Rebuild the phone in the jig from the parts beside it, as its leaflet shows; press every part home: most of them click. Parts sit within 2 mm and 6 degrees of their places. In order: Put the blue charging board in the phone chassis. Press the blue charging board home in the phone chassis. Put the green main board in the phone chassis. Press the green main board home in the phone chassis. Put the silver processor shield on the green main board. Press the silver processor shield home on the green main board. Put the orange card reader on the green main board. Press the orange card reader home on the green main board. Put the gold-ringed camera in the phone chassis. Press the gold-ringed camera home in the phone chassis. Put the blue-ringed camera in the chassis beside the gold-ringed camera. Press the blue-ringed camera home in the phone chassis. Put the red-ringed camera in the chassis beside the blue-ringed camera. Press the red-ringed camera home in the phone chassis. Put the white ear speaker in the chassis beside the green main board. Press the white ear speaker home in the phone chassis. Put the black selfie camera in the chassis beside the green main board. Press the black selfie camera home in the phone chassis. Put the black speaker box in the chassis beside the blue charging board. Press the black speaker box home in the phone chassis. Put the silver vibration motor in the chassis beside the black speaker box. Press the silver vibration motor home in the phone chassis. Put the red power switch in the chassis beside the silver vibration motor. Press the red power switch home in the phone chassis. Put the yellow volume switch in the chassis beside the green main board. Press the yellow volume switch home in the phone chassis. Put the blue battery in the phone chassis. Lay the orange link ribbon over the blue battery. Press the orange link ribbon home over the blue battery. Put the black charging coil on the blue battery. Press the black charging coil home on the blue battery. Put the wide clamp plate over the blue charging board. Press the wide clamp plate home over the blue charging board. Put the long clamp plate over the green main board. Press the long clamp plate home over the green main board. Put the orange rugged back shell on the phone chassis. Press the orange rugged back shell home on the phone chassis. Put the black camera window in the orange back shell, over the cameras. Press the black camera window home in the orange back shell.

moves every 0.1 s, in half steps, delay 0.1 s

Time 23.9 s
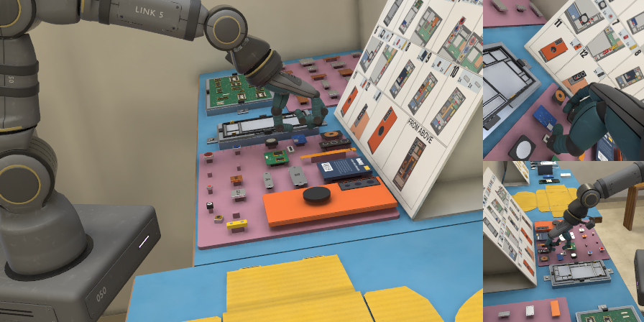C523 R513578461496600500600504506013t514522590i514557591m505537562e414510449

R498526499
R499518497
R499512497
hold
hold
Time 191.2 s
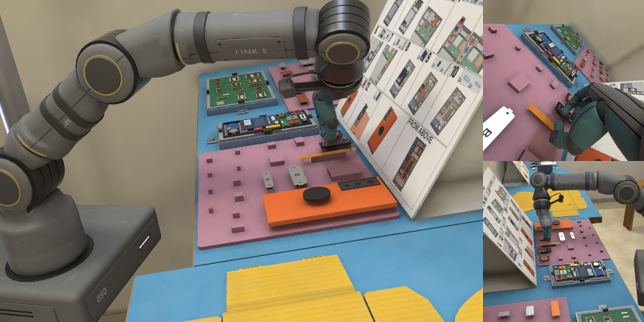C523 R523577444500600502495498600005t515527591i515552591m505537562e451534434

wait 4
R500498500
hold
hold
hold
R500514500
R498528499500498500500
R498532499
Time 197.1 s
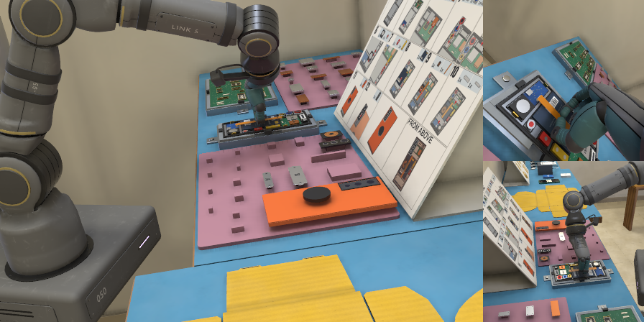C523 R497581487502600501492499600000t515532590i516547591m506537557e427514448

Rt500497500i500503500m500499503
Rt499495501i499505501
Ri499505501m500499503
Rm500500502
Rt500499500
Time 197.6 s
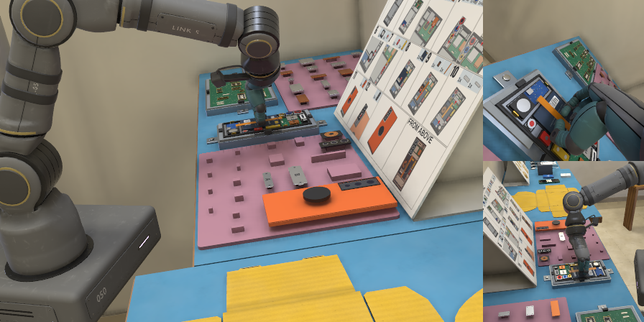C523 R497581487502600501492499600002t515528590i515550591m506536560e427514447

Ri499502500m500501501
hold
hold
Ri500501501
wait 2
R501494498504500500500
R500490500511500502500
R498490511519500504500
R496492523524500507500i500499500
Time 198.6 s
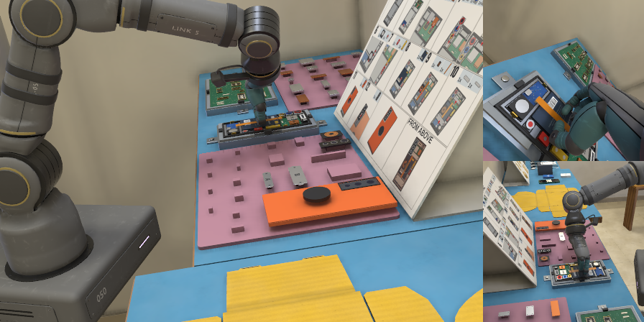C523 R497580488502600505492496600005t515527590i515553592m506536562e427514447

R496500523519500507500
R498504515
R499510502
R500514496
R501518494
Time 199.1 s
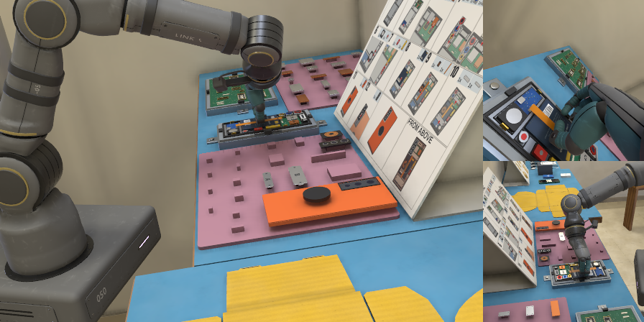C523 R496581491499599514492486599004t514528590i515552592m506536562e428515447

R501520494
Rt500498503
hold
Rt500496504
Rt500495505
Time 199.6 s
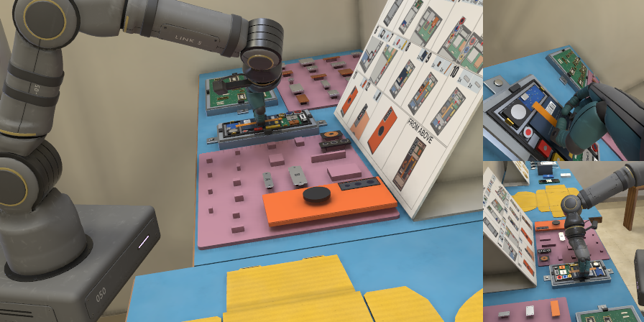C523 R497581490499599514492486599001t515530587i515552592m506536562e429515446

Rt500494506
Rt500493506
R501506503t500492506
R499490506t501491506i500500499
R505474503t500484507i499505499
R517460491496500500500t500483505i499507500
R540456470491500499500t499487501i499506500
R564464449489500498500t499500497
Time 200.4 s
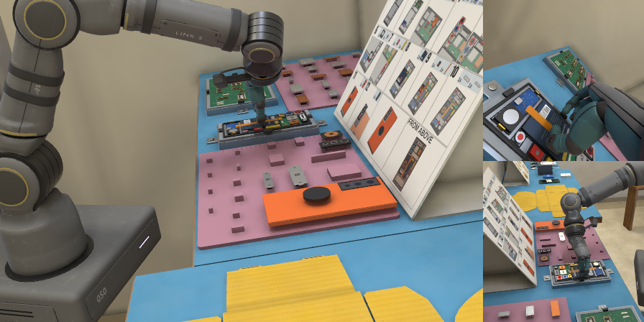C523 R497578491499599514492486599016t515518594i514556591m506536562e429515447

R583480433488502500500t500506496
R594494423487502499500t500507497e575548495
R596504419488502497500e580560493
R596512422488502497500e585574494
R586518428488502497500e580580489
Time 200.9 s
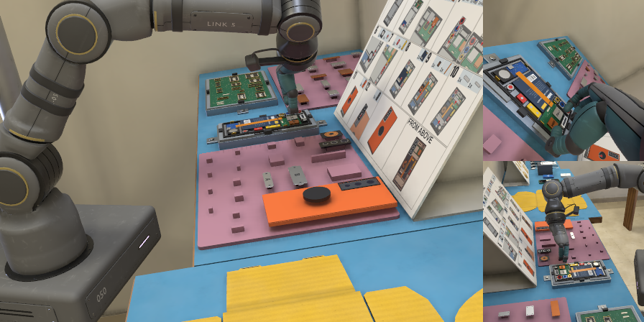C523 R513574478499600505493495600016t514519591i514559591m506536562e441523445

R572522440488502497500e570576492
R550520457489500498500
R527512477
hold
hold
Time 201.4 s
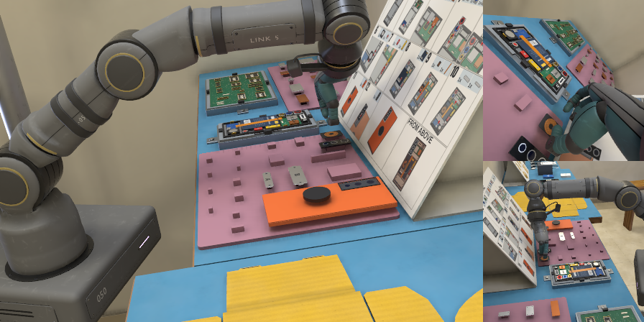C523 R527578466500600498493502600015t514520591i514559591m506536562e454537443

hold
hold
R499514497
R499528497
R500534496
R499528497
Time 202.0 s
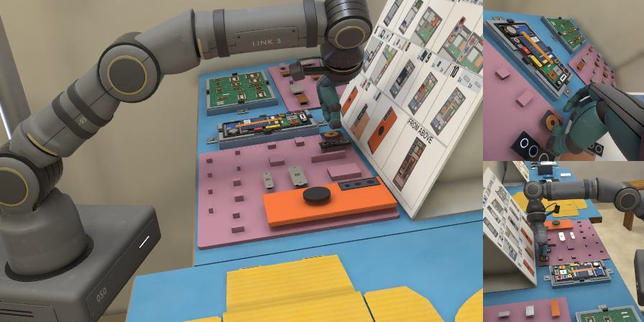C523 R527580466500600497493503600015t514520591i514559591m506536562e454537443

R501518498
hold
R501504498
hold
Rt500502500i501495500
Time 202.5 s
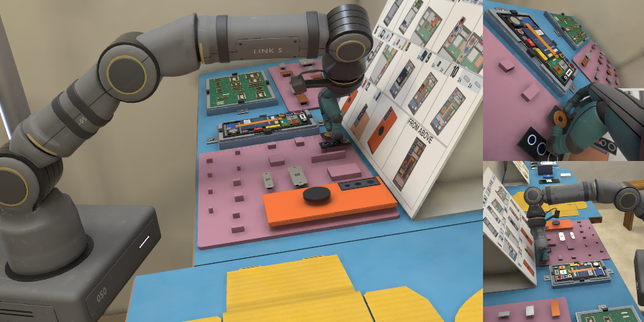C523 R527584466500600497493503600015t514520591i514559591m506536562e454537443

hold
Rt500502500
Rt500499500i499500500
Rt500500499i500499499m500500499
R498500499m500500498
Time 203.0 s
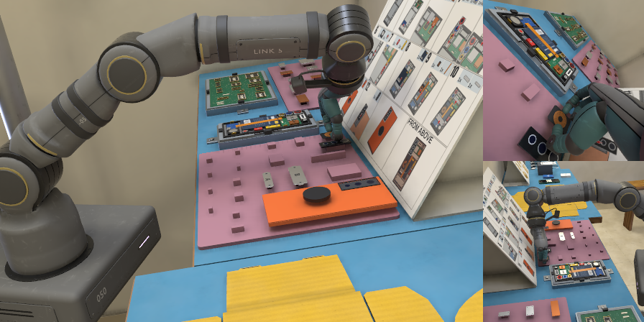C523 R527584465500600497493503600012t514521591i515555592m506536562e454537443

Rt500502499i500498499
Ri500498500m500500498
Rm500500498
hold
hold
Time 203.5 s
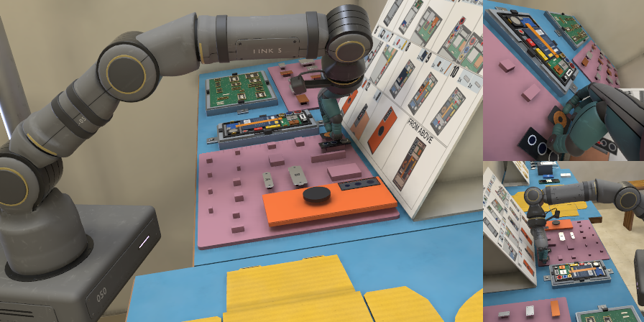C523 R527584465500600497493503600011t514522590i515555591m506536559e454537443

R501494498
R501488498
R500480500
R497472501
R486462508
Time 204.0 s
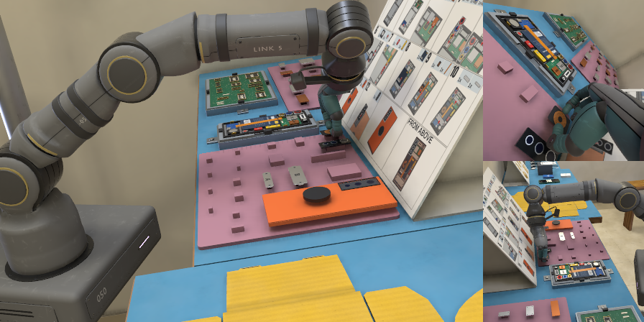C523 R527582466500600497493503600011t514522590i515554591m506536559e454537443

R472454521
R448458542503500499500
R425470561
R411486573504500500500
R404500578
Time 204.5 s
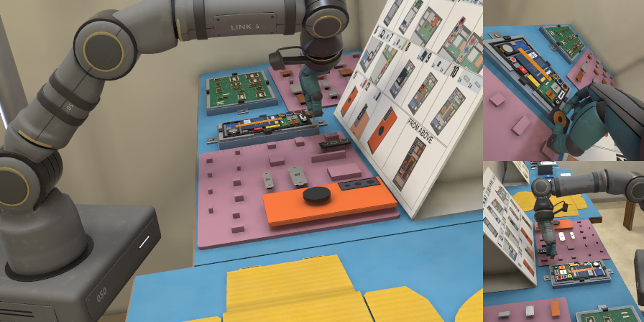C523 R519575473501600498494502600011t514522590i515554591m506536559e447529445

R404510578503500502500
R405514576503500502500
R418518566503500502500
R436522551
R461516531
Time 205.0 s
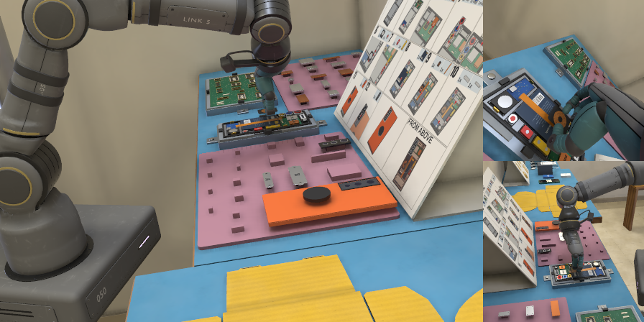C523 R500577489500600500494500600011t514522590i515554591m506536559e431516449

R480510514502500501500
hold
hold
hold
R503504499499500497500
R503508499499502495500t500501500i500497499
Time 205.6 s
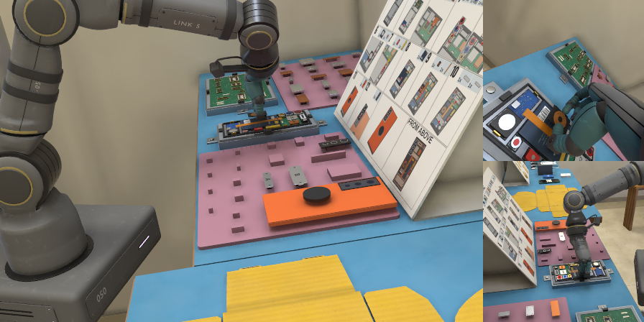C523 R497579492500600501494499600011t514522590i515554591m506536559e427514449

R502510501
R500508500
R501506498
R501504498i500498499
Ri500499500
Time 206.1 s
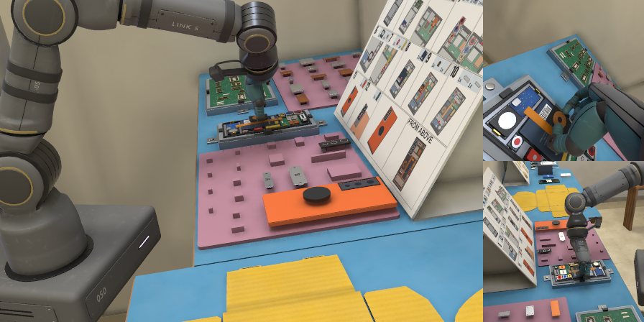C523 R497581492502600500495500600010t514522591i515554591m506536559e427514449

Rt500499500i500501500
Rt500498500i500502500
Rt500497500i500503500
Rt500497500i500504500
Rt499496500i499504500
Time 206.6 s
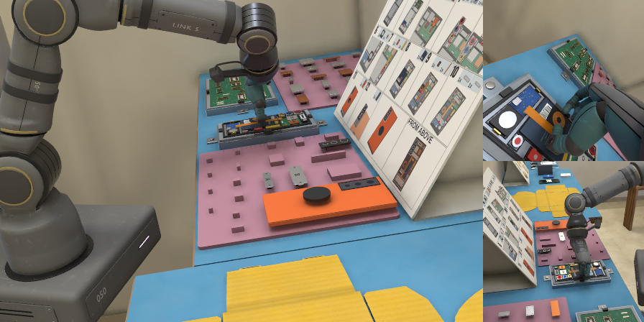C523 R497581492502600500495500600012t514521591i515555591m506536559e427514449

hold
hold
hold
hold
R501494498
R499490497500498500500t500503500i500497500m500500504
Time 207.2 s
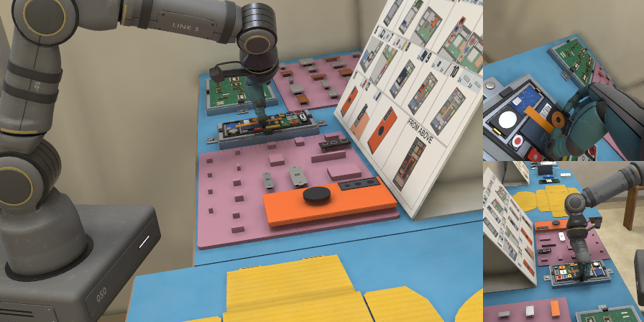C523 R497581492502600500495500600018t513517590i514559591m506536559e427514449

R499488497501490503500t501505500i501495500
R499492495502482504500t501505500
R500496496502484504500t501504500i501495500
R500500496i500495500
R499504497t500502500i500495500
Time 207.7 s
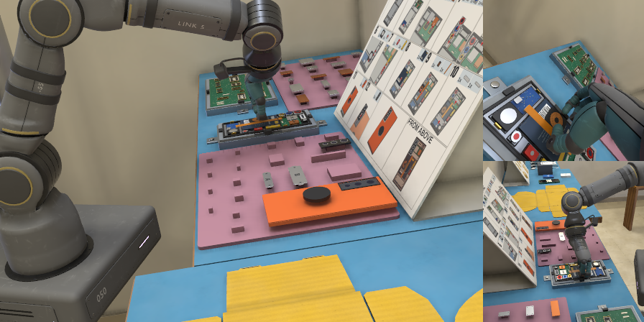C523 R497579492500600501487499599010t514522591i515553592m506536562e429515449

R499508497t500503500i500495500
R499510497t500504500
R501510498t500504500
R500506500500502500500t500504500i500499500
R502504501500506500500
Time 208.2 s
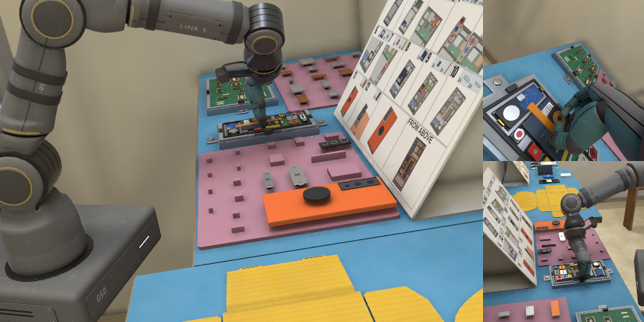C523 R497581492500600502486499599003t514526591i515548591m506536562e429515449

R502504501500508500500t500504500
R502502501500510500500t500501500
R503502499500510500500t501508496i502491496m500500499
R502502501500510500500t503517490i504484489m500500497
R501502498t503520487i504482486
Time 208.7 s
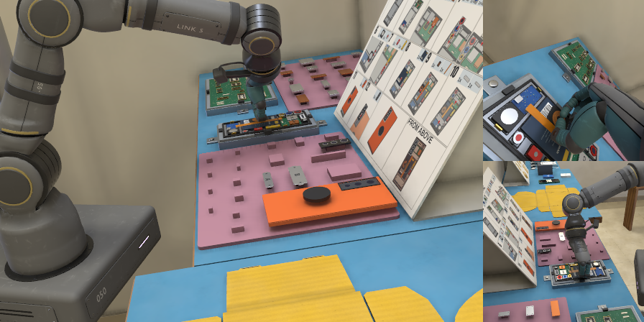C523 R497581492500600501492499600000t515532589i517543590m506536562e428515449

Rt500498502i499506503m500500501
Ri499505503
hold
Ri499504502
R501500498
Rt500499501i499504502
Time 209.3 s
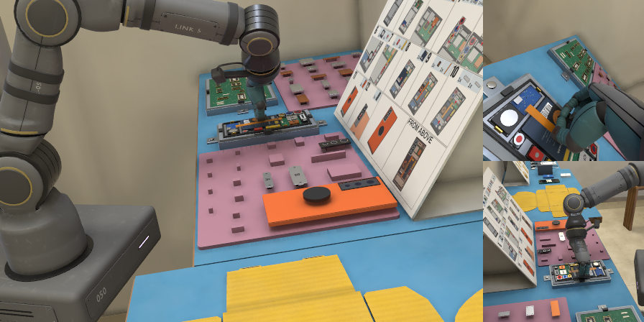C523 R497581492500600501494499600000t515532590i516546591m506536562e428515449

hold
Ri499503502
Rt500499501
hold
hold
R500502500t499499501
R500504500
hold
Ri499502502
hold
Rt500499501
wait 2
R500502500i499503502
R500500500
R500494500
R501488498
R501482498
R499478497t500501499i500499500
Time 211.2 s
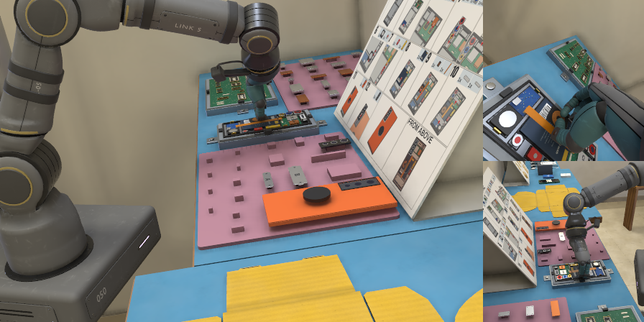C523 R497580492500600501494499600000t514531591i515549593m506536562e428515449

Ri500498499
R499490497
R501496498i500498499
hold
Ri500499499
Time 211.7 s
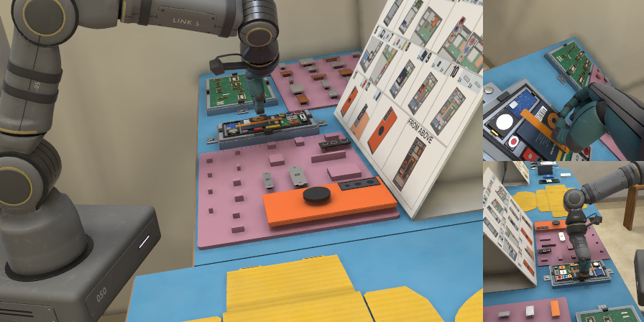C523 R497578492500600501494499600000t514531590i515548593m506536562e427514449

hold
R500496500
R500490500
R498496499500496500500
R498512499499488502500
R500522500501486503500
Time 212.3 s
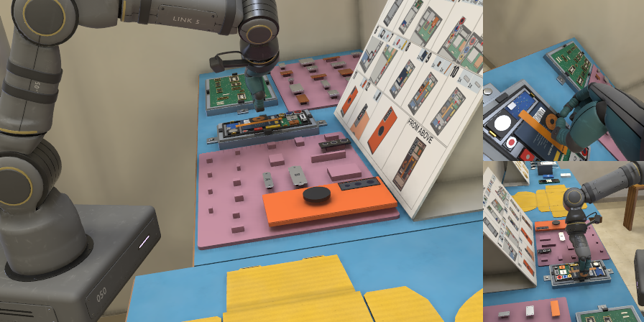C523 R497577492500600501493499600000t515532590i515547592m506536562e427514449

R500518500
R500510500
R498508499500498500500
R499510497
R501510498
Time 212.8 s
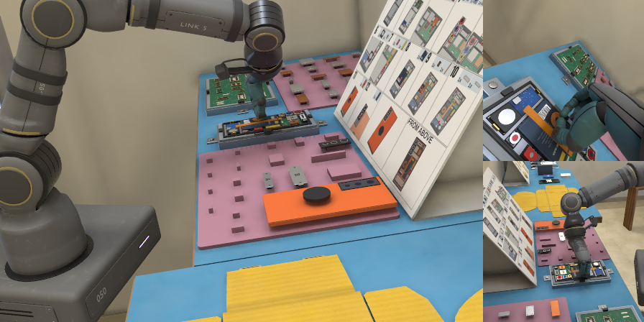C523 R497580492499600501488498599000t514532590i515547592m506536562e429515449

R501508498
R501504498501504498500
R499504497501506498500
R500502496500508500500
R500502496500508500500i500501501
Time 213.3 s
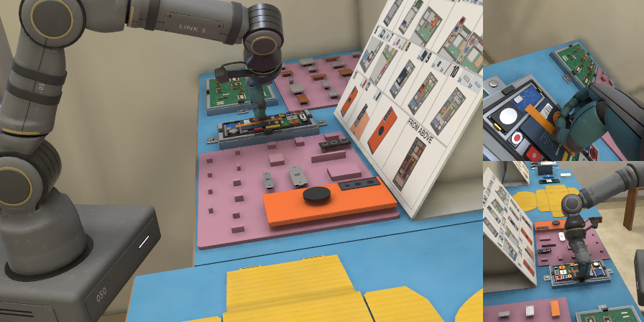C523 R497581492500600502489498599000t514532590i516547591m506536562e429515449

R500502496500508500500
R500502496500506500500
Rt501499501
hold
Ri499501502
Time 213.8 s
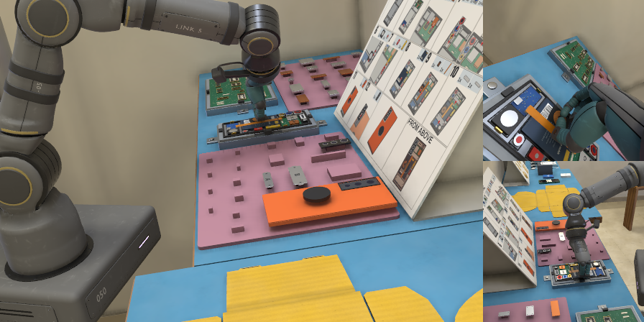C523 R497581492500600502494498600000t515532590i516547591m506536562e428515449

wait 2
R502504497500504500500t500499501
R502504497500506500500
R502504497500508500500
Ri499502502
R502504497500506500500
R500504496500506500500t499498501
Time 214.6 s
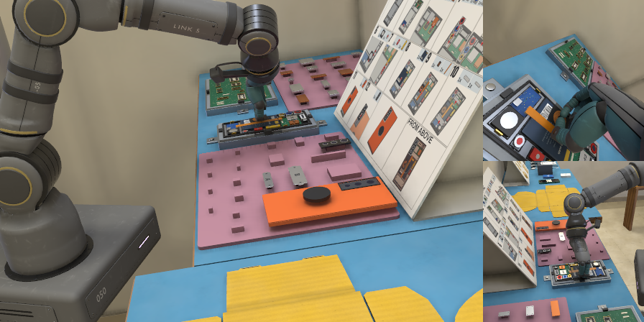C523 R497581492500600502497498600000t515532591i515547592m506536562e427514449

R500504496500506500500
hold
hold
Rt500499500
hold
hold
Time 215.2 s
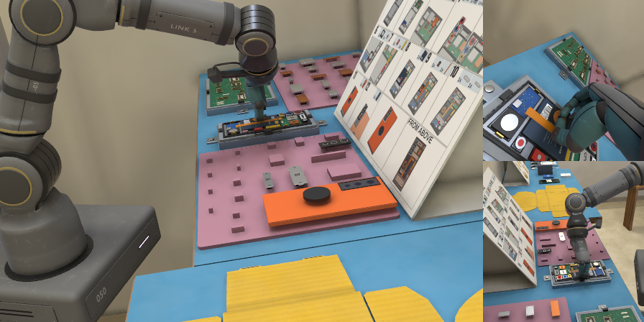C523 R497581492500600502500498600000t514531591i515547592m506536562e426514449

R502504497500502500500
R502504497500504500500
R502504497500506500500i499502501
R500504496500508500500t500501500
R500504496500508500500
R500504496500508500500
hold
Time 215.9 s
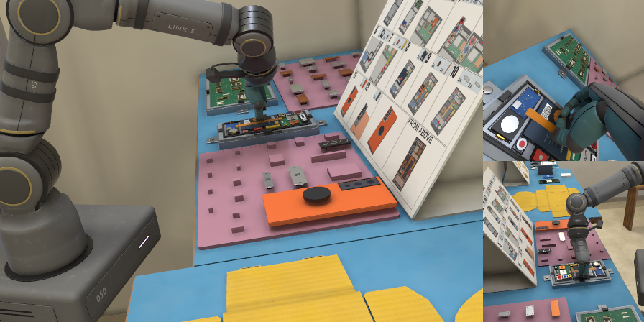C523 R497581491500600502504498600000t514531590i515548591m506536562e425514449

R502504497
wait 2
R502502497
R502498497i499501502
R502494497t501500500
R501488498
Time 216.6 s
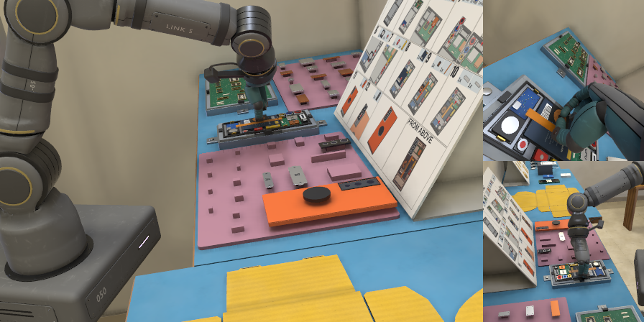C523 R497581491500600502506498600000t514532591i515548592m506536562e425513449

R501482498
R501478498i500499499
Rt499500500
R499490497
Ri500499499
